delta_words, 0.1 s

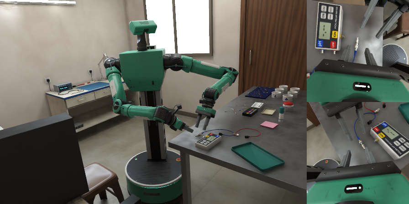R 159 549 1145, 75 61 26, 32 0 -95, 46. L 234 553 1166, -40 86 -32, -63 0 78, 46. Camera 1422, -3 30 95, 100 9 0

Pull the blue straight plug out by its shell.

R right 0 tipaway 0 L down 4 near 2
